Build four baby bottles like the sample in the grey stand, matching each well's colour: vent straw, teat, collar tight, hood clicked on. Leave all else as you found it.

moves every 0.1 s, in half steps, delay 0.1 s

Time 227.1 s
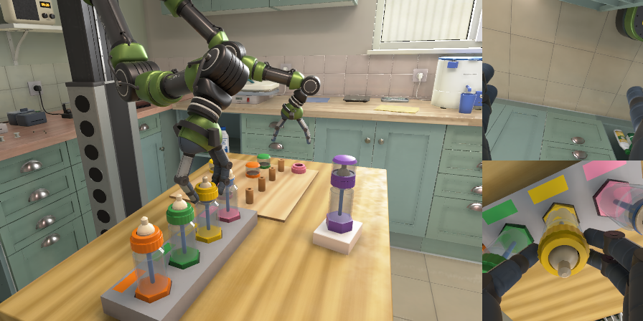C519 R485566395502600501581497559039t500471645i512528646m488527646e436517466 L553591576500600500403500526126t500575645i512426647m488426647e492505593

R496496502501558502500t500499500i500501500m500501500
Rt500498500i500502500m500502500
Rt500497500i500503500m500503500
Rt500496500i500504500m500504500
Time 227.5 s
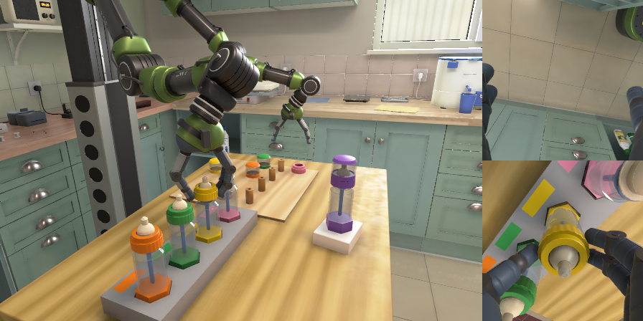C519 R484566395502600501593498537043t500469645i512530646m488529647e438514463 L553591576500600500403500526126t500575645i512426647m488426647e492505593

Rt500496500i500505500m500506500
Rt500497500
Rt500498500m500503500
R499498503499476498500
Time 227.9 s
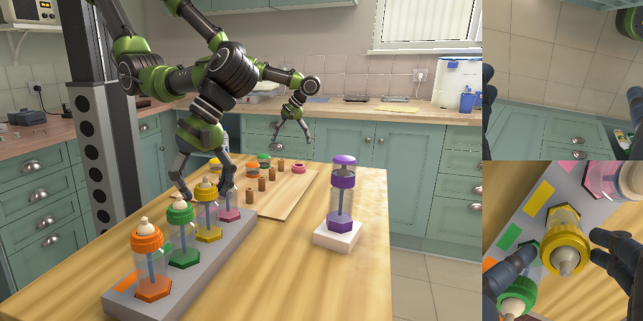C519 R484566395502600501593498537052t500465645i512535646m488535647e439514463 L553591576500600500403500526126t500575645i512426647m488426647e492505593

R499498503499432498500
R499498503500394500500
R498496501498372501500
R498496501498364501500
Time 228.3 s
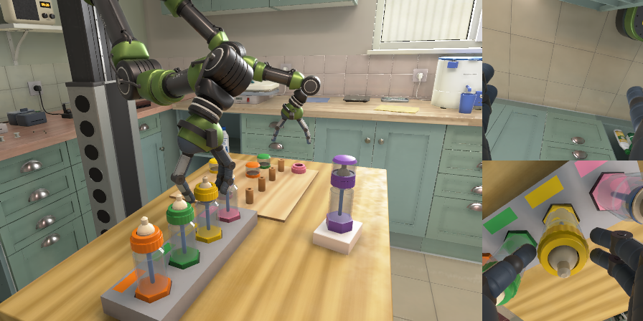C519 R485566395502600502571497571053t500465645i512535646m488535647e436517467 L553591576500600500403500526126t500575645i512426647m488426647e492505593

R498496501497362499500
R498498501497362499500
R500498500497362499500
R500496500497382499500t500505500i500495500m500495500
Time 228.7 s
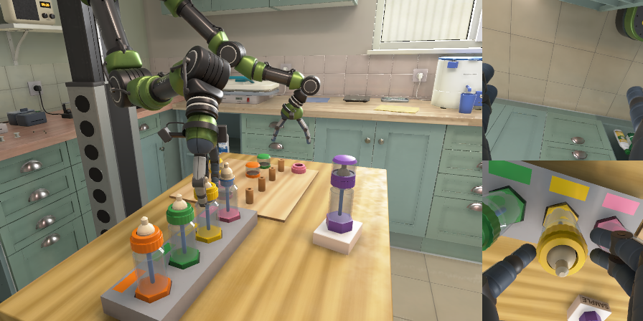C519 R485566395499600503487497599053t500465645i512535646m488535647e425524474 L553591576500600500403500526126t500575645i512426647m488426647e492505593

R500496500497420499500
R498498501499458498500m500495500
R498500501499486498500t500504500i500495500m500495500
R496500502499522498500t500504500i500495500m500495500
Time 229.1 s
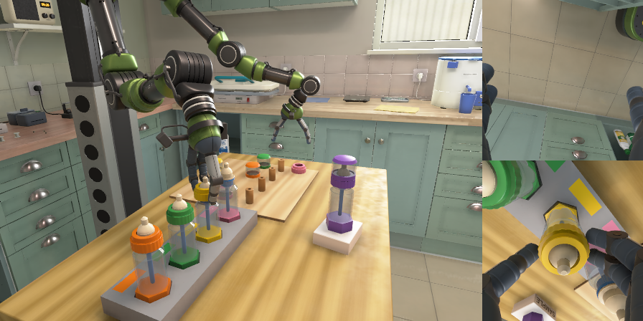C519 R485566395499600502453498588043t500470645i512530646m488530647e422525475 L553591576500600500403500526126t500575645i512426647m488426647e492505593

R496500502500568500500t500501500i500499500m500495500
R496500502500606500500t500502500i500498500m500498500
R496500502500628500500t500508498i500495499m500495498
R496500500498638501500t500513497i500491498m500492498
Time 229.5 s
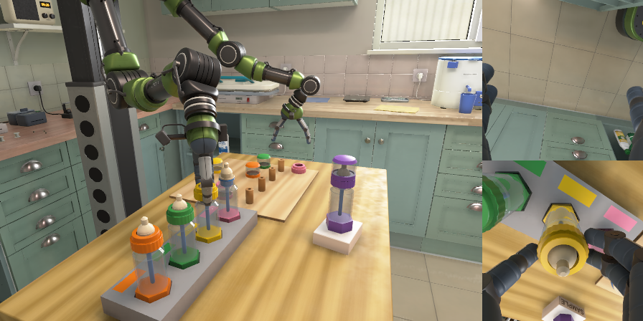C519 R485566395500600503502497600041t500470645i512529647m488528647e426524474 L553591576500600500403500526126t500575645i512426647m488426647e492505593

R498500501498640501500t500513497i500491498m500491498
R498500501498642501500t500513497i500490498m500490498
R496500502498642501500
R496498502499618503500t500506499i500495499m500495499
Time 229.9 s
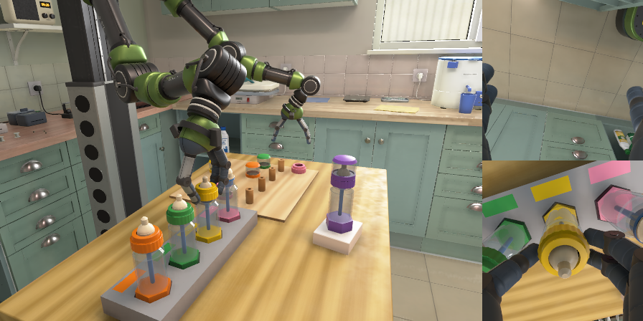C519 R485566395503600501575497566039t500472645i512528646m488527646e435518467 L553591576500600500403500526126t500575645i512426647m488426647e492505593

R496498502501578502500t500499500i500501500m500501500
R496496502t500498500i500502500m500502500
R496496502500510500500t500497500i500503500m500503500
R498496501500474500500t500497500i500504500m500504500
